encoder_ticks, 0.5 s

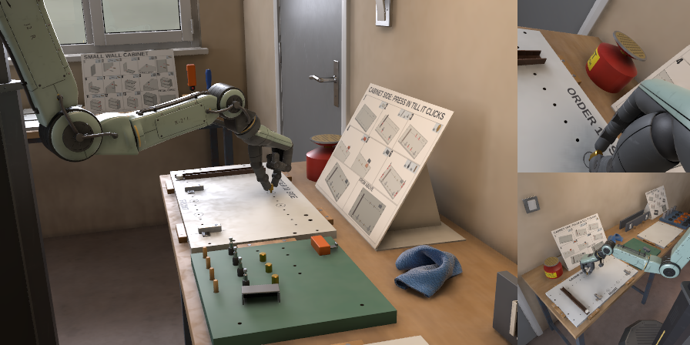R joints -67 8 92 4 -59 -6, 276 536 25, 2 6 -100, 31 95 6, 0, tips 19 43 148, 22 69 150, 8 54 75, -14 52 67. Torso joints 733. Base. Camera 1021 -616 457, -54 79 -28, 83 55 -4
1289,2137,3092,2094,1375,1978,0,19,43,148,22,69,150,8,54,75,-14,52,67,733,0,0,2048

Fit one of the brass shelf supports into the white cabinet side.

1289,2137,3081,2094,1386,1977,1,19,42,148,22,68,150,8,54,76,-14,51,68,733,0,0,2048
